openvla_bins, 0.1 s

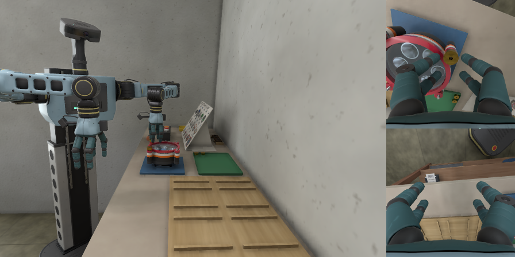R -320 94 672, -4 97 22, -1 -22 98, 87, tips 19 -52 131, 19 52 131, -19 52 131, -19 -52 131. L -189 50 1070, -5 97 23, -35 -23 91, 34, tips 18 25 131, 19 -25 131, -19 -25 131, -19 25 131. Base. Camera 422, 5 -97 -23

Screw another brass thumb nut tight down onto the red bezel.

128 128 128 128 128 128 200 128 128 128 128 128 128 128 128 128 128 128 128 125 127 130 130 85 118 79 128 128 128 128 128 128 128 128 128 128 128 128 128 128 128
